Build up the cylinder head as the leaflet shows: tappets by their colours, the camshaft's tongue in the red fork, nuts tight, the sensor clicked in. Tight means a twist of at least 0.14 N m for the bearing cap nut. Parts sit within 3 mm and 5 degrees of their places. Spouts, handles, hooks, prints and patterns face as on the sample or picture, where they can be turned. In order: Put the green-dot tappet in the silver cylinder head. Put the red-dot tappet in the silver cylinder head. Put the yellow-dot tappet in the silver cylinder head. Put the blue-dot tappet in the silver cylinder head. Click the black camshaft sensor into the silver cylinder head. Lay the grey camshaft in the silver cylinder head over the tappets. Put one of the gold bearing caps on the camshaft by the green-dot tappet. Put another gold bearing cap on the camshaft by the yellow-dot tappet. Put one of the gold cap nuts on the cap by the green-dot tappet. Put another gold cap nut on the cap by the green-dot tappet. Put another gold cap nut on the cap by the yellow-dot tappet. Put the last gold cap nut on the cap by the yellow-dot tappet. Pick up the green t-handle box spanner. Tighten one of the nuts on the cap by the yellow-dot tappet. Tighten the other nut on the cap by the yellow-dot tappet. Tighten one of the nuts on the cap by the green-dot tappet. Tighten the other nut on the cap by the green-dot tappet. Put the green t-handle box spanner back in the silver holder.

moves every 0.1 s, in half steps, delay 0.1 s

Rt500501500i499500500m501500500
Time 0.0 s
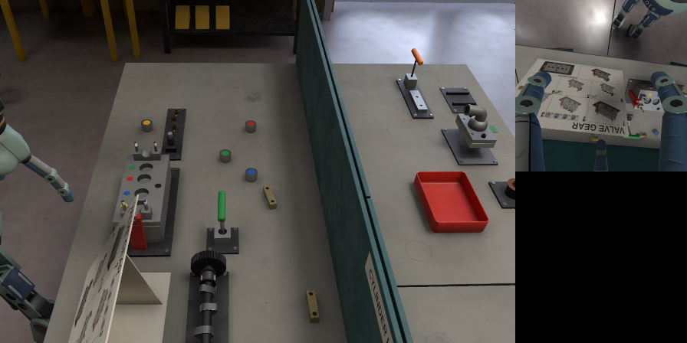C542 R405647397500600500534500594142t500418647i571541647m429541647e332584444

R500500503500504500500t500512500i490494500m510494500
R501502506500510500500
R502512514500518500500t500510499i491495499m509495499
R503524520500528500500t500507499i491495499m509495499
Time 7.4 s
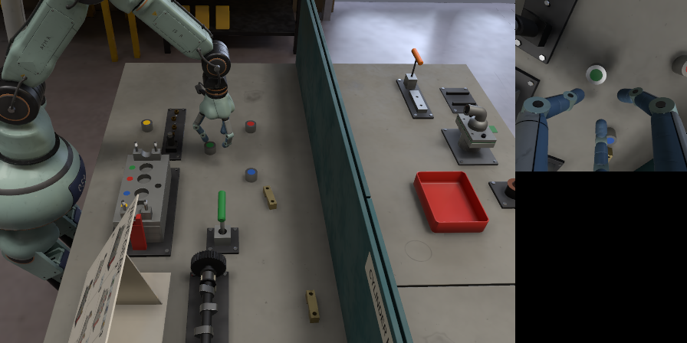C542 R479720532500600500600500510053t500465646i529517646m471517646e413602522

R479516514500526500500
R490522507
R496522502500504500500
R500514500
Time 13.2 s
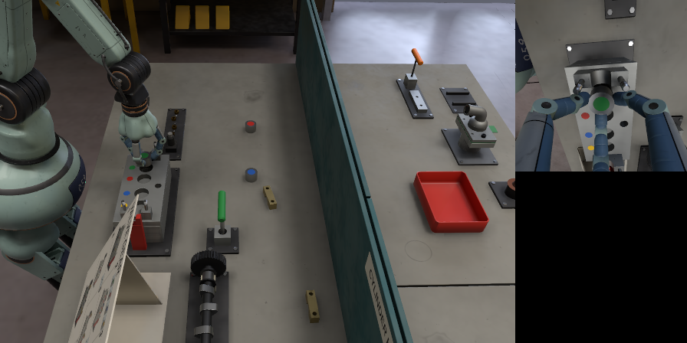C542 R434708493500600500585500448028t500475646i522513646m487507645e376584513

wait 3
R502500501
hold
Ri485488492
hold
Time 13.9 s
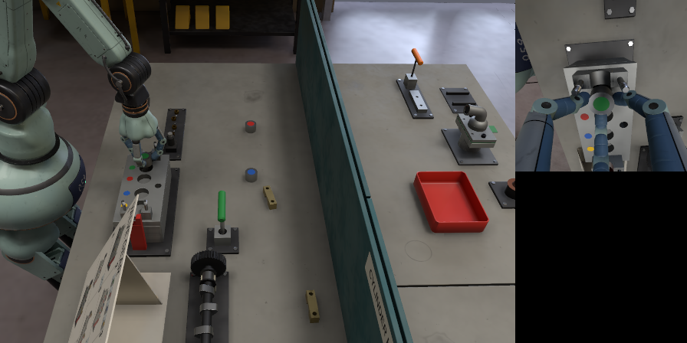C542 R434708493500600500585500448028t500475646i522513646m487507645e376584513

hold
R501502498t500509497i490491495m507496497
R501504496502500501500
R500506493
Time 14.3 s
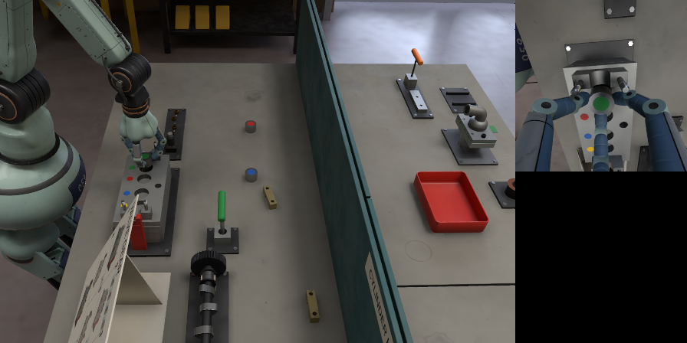C542 R435708493500600500585500448028t500474646i522513646m487508646e376584513

R500506493503500500500
R500506493
R501508496
R501508498
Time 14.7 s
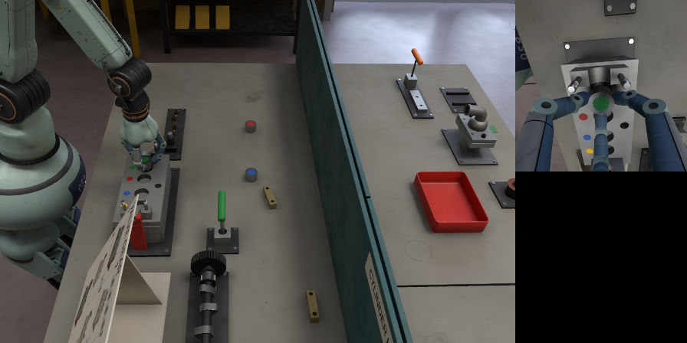C542 R435710491500600502585501448029t500474646i522513646m486507646e378585512

R501508498
R500510500t500511495i488490494m509495495
R500510500t500513495i487489493m511494495
R500506500t500514494i485488492m512493493
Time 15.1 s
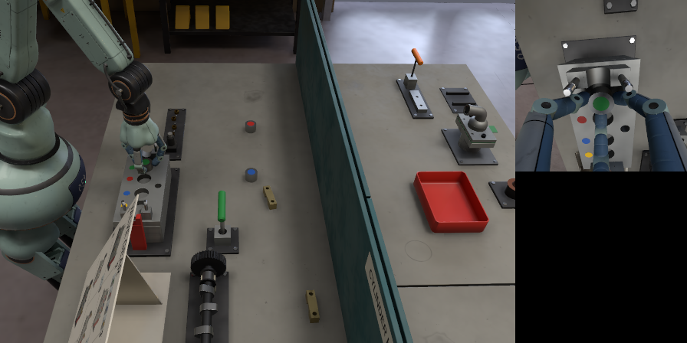C542 R435712491500600502585501448028t500475646i522513646m487507646e380585511

Rm512493494
hold
hold
R500500500502500501500t500507497i492494496m506497497
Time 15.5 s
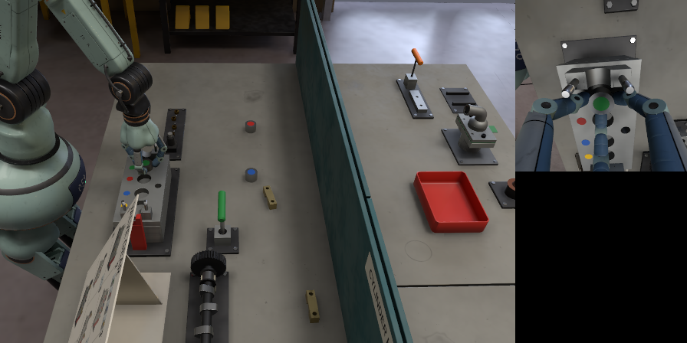C542 R435712491500600502585501448028t500475646i522513646m487507646e381585511

Rt500500501i499500500m500500499
Rt500498500i502501500m498501500
Rt500496500i503502500m496502500
Rt500496499i503502500
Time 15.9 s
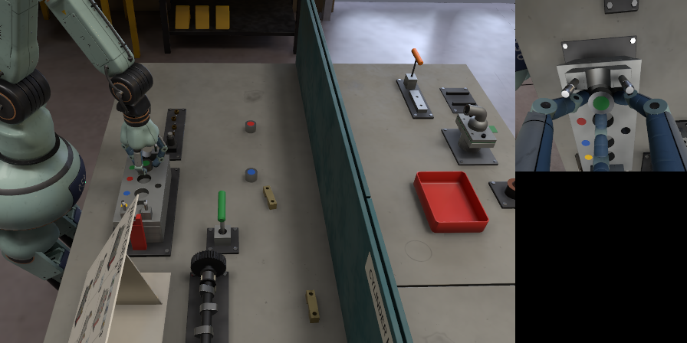C542 R435712491499600502585502448032t500472647i524514647m485508646e381586511

Ri502501500
Rt500501500i500499500m492505500
Rt500501500i500499500m492505500
R500492500m493504501
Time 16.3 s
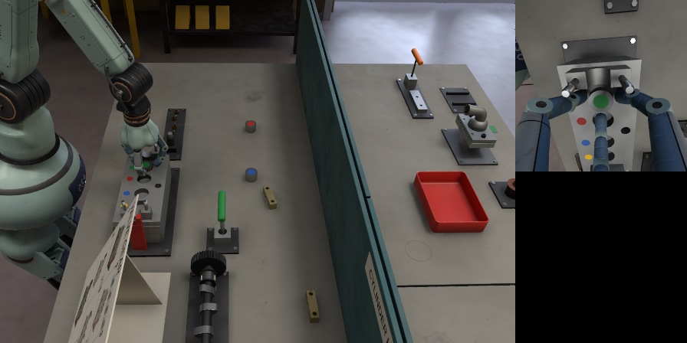C542 R435712491499600502585502448039t500470646i526515647m480511646e381586511

R500478500
R498464499
R500452500
R505446506
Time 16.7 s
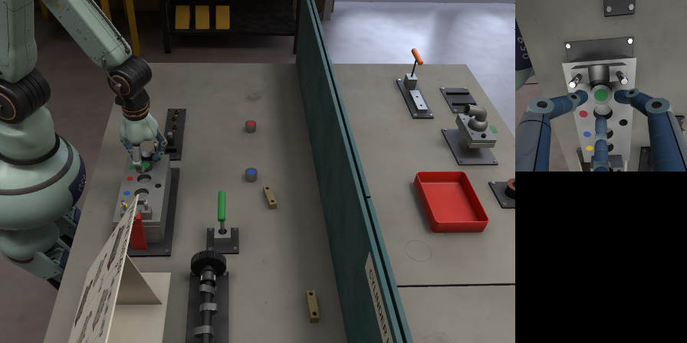C542 R435706491500600502585502448043t500471646i526514647m475514647e377585512

R517442518
R537450540
R564466568500498500500
R584488585
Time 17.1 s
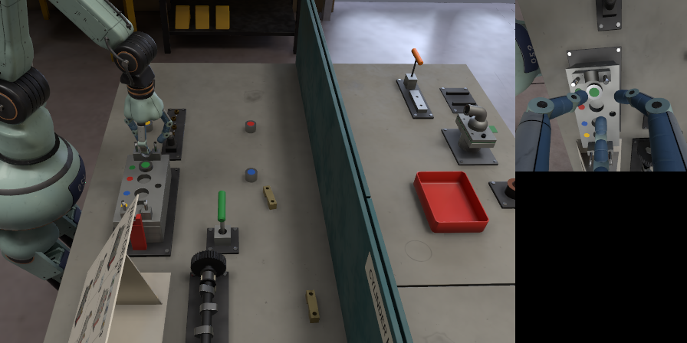C542 R440695498500600502585501448043t500471646i526514647m475514647e371583515

R589502591500498500500
R586512592
R584520592501498498500
R585524591501496498500
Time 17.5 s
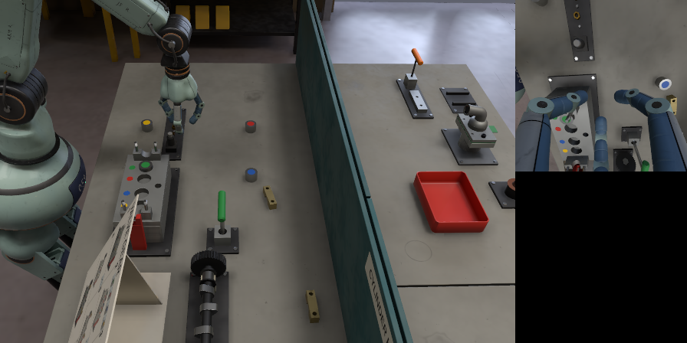C542 R459695518499600501586501449043t500471646i526514647m475514647e384586515

R586528589
R584534588501498498500
R585538591500498497500
R583542587500498497500
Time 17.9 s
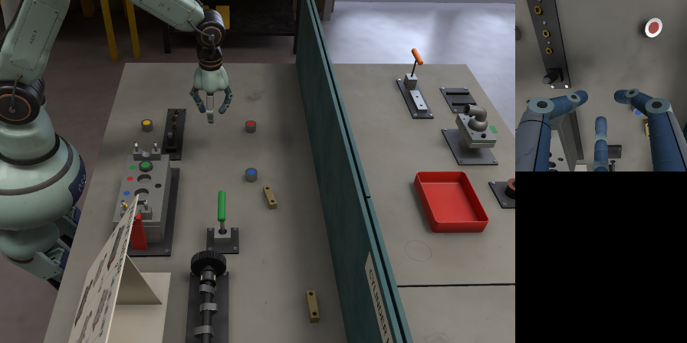C542 R478702537499600500587501451043t500471646i526514647m475514647e402595521

R581548585501496498500
R577552580
R571556573501498498500
R557558560
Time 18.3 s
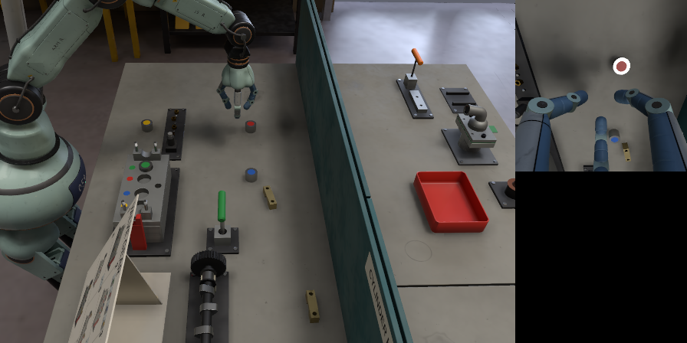C542 R494711555499600500588501453043t500471646i526514647m475514647e419609531

R541556543
R525550524
R511540508
R503526502
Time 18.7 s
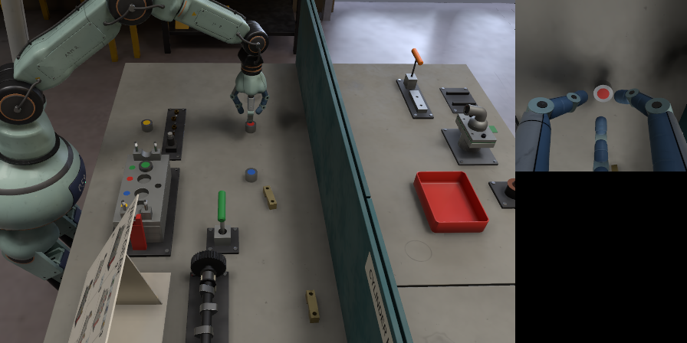C542 R502722564499600500588501453043t500471646i526514647m475514647e429621537

R500512500
hold
hold
hold
R502510497t500497501i502502500m497502500
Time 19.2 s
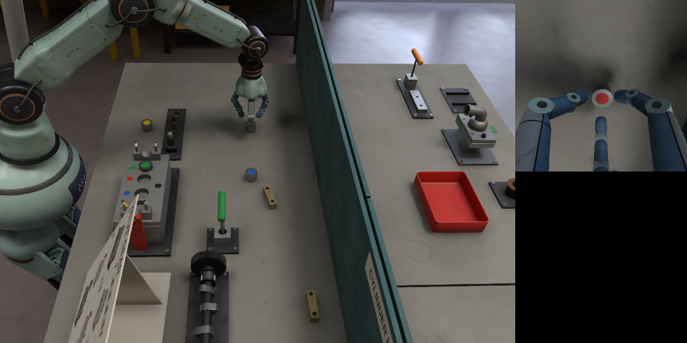C542 R502725564500600500588500453043t500471646i526514647m475514647e430623538

R504520495498500499500
R502524497t500498500
R500524500
R498522499
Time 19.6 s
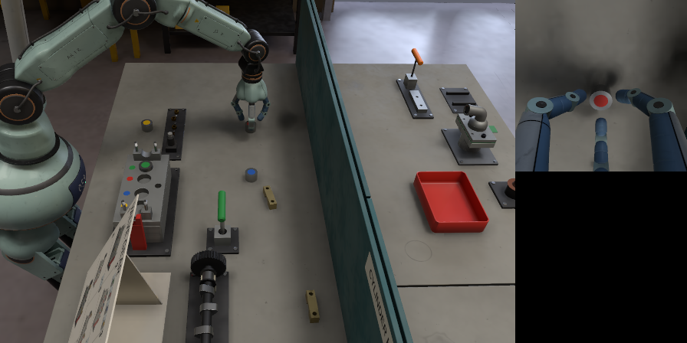C542 R503728563500600500588500453048t500468647i527516647m472516647e431625538

R500518500
hold
R500502500
hold
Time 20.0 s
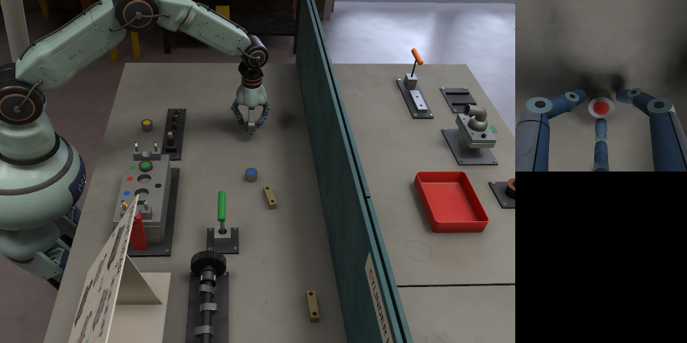C542 R503732563500600500588500453048t500468646i528516647m472516647e432626538

hold
Rt500504500i496497500m505497500
hold
Rt500504500i496497500
Rt500504500i496498500m505497500
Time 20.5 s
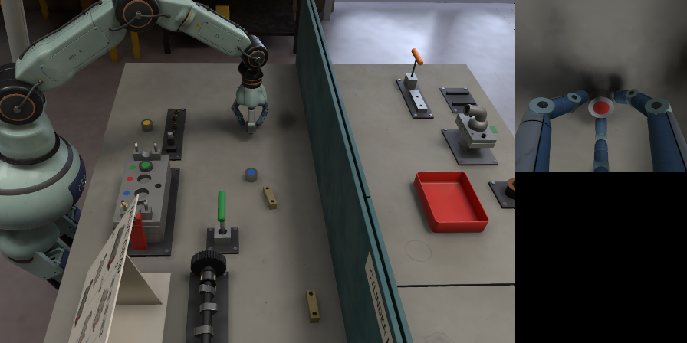C542 R503732563500600500588500453041t500471646i525514647m476514647e432626538

Rt500504500i496498500m505497500
Rt500504500i496498500m505497500
Rt500504500i496497500m505497500
Rt500502500i497498499m503498499
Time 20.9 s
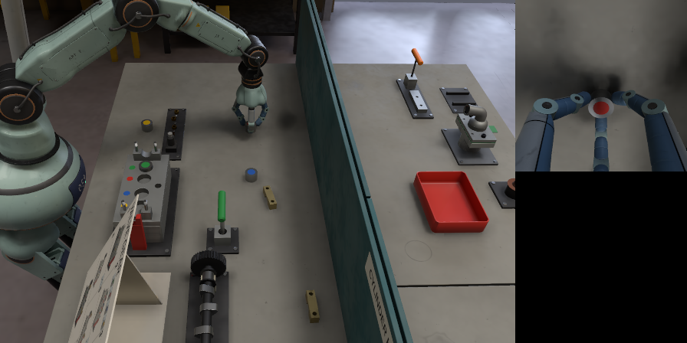C542 R503732563500600500588500453032t500475647i521512647m480511647e432626538

Rt500506497i491495495m509495495
Rt500511495i485491492m515491492
R500498500t500513494i483490491m517491491
R500484497m516491492
R498468493i484491493
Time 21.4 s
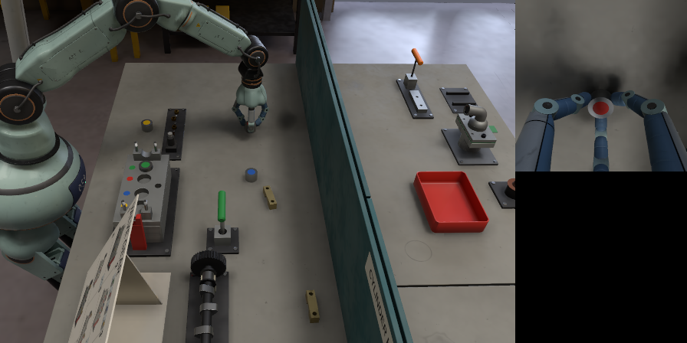C542 R503732563500600500588500453030t500476646i520512646m482510646e432626538

R494458481
R490450463
R480446440
R469446422500498500500
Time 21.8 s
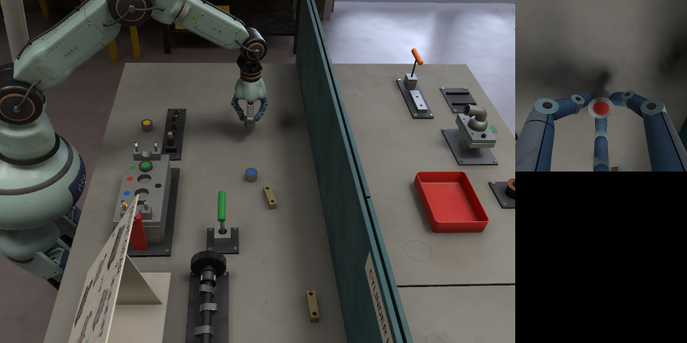C542 R502723559500600500588499453029t500476646i520512646m482511646e429620535

R458448409
R450454406
R442460404
R434464404
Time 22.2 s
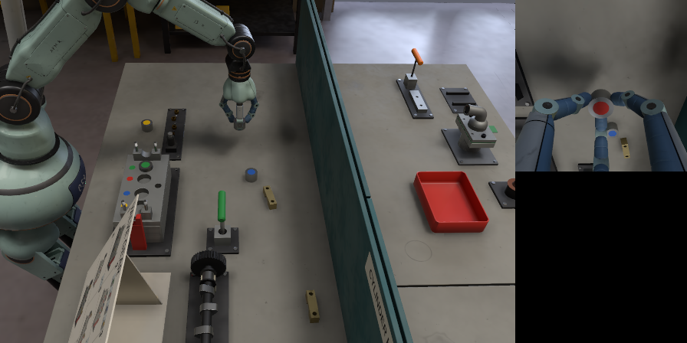C542 R493712540501600500589499454029t500476646i520512646m482510646e419607525

R429470407
R424476411
R420480413
R418482416
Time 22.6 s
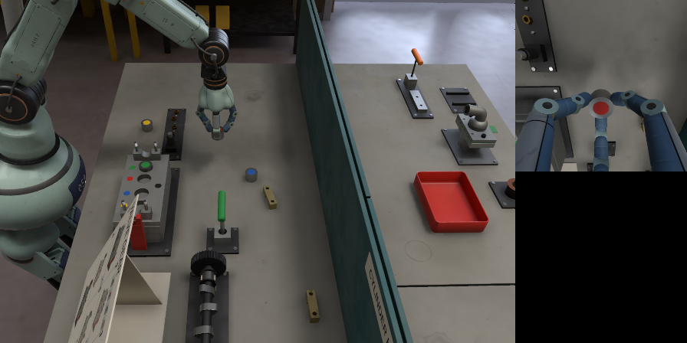C542 R478706519501600500589499454029t500476646i520512646m482510646e405596517

R415484417
R411488419
R410494423
R411496426
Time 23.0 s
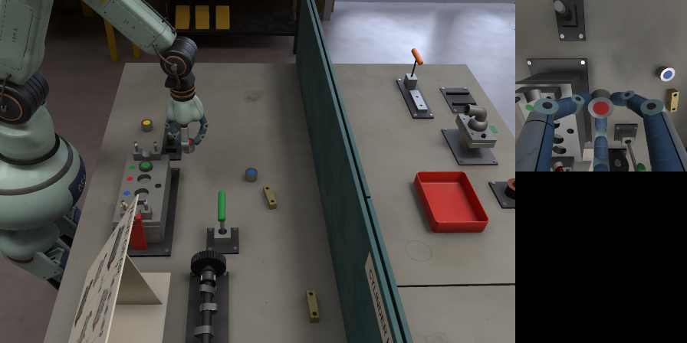C542 R459703501501600500589499454029t500476646i520512646m482510646e390588512

R419502435499498502500
R426508442
R441514456
R457520468
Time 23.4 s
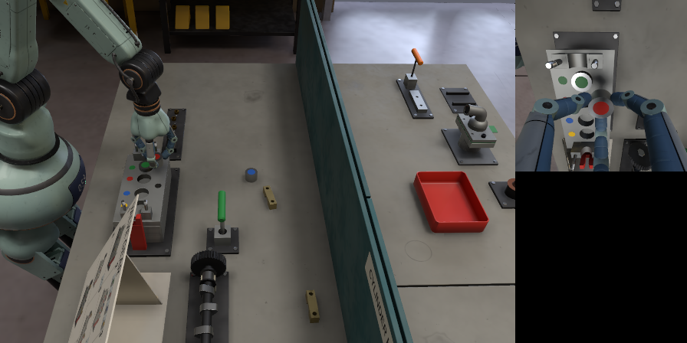C542 R441703487501600500589499455029t500476646i520512646m482510646e379585511

R479526482
R493526492
R498516499i485490492
hold
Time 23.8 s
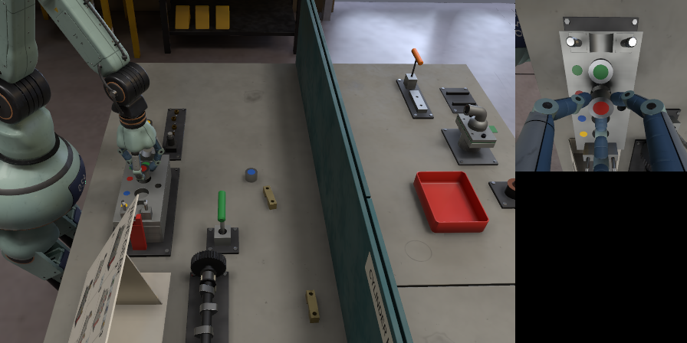C542 R435708482501600500589499455029t500476646i520512646m482510646e380585510

hold
hold
hold
R502504501502500501500
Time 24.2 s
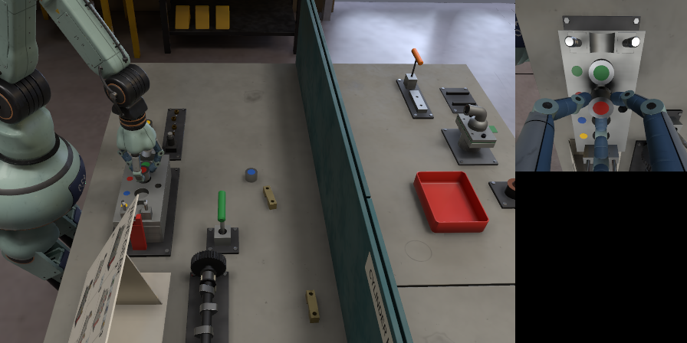C542 R435709482501600500589499455029t500476646i520511646m482510646e380585510

R502510501
R502512501
R502510501
R500510500
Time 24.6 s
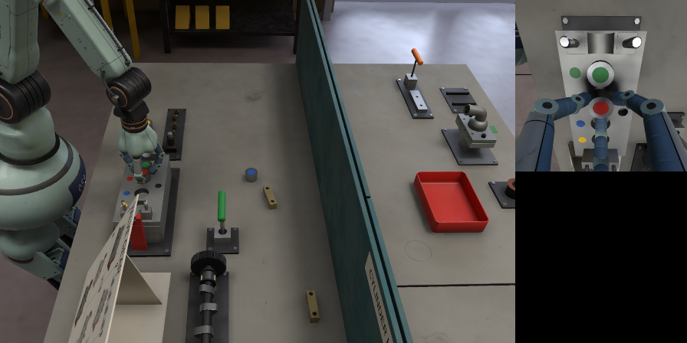C542 R436711482500600500589500455029t500476646i520511646m482510646e382586509

R500510500
R500506500
hold
hold
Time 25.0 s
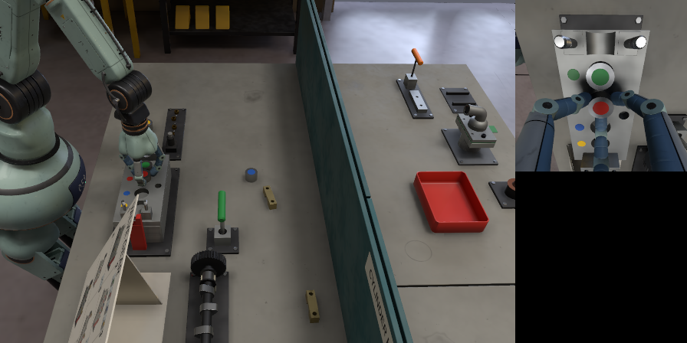C542 R436712482500600500589500455029t500476646i520511646m482510646e383586509

Rt500509496i488493494m511493494
Rt500503499i496497498m504498498
Rt500499500i501500500m499501500
Rt500498500i502501500m498501500
Rt500498500
hold
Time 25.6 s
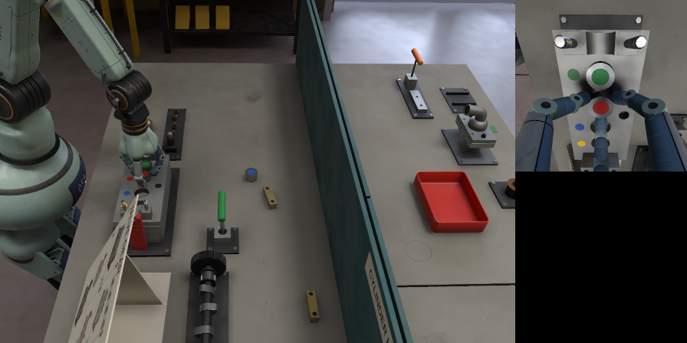C542 R436712482500600500589500455034t500474646i522512646m480512647e383586509

R500498500
R500486500t500501500
R499470502
R498458506i501501500m497502500
